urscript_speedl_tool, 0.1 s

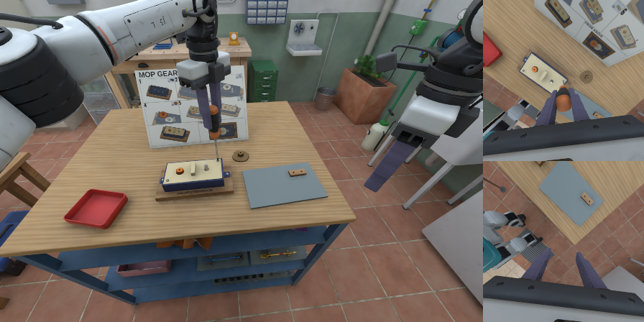R 282 281 249, 0 100 0, 72 0 69, 64. L -83 290 459, 0 100 0, 60 0 80, 29. Camera 1371, 0 70 71, 100 0 0

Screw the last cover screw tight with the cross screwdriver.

speedl(in_tool([0.000, 0.000, 0.000, 0.00, 0.00, 0.00]), a=5) # right
rq_move(127) # right
speedl(in_tool([0.000, -0.007, -0.002, -0.01, 0.02, -2.23]), a=5) # left
rq_move(255) # left
